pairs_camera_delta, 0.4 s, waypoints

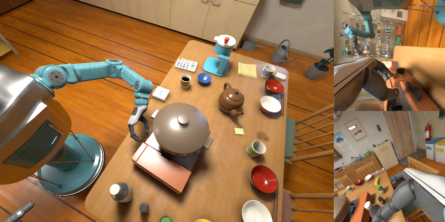R -302 278 355, 66 -21 72, 53 81 -26, 96, tips 15 -12 123, 21 106 124, 4 106 125. L -110 110 720, 38 85 37, 64 -53 56, 37, tips 15 -22 124, 21 -73 125, 4 -75 125. Camera 780, 5 -53 -85

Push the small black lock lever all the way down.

R: position x=+0 y=+0 z=+0 | L: position x=-5 y=-1 z=+39 rotation rx=+2.6 ry=+3.3 rz=+5.9 grip=+1 thumb thumb_x=+0 thumb_y=+2 thumb_z=+0 index index_x=+0 index_y=+1 index_z=+0 middle middle_x=+0 middle_y=+2 middle_z=+0
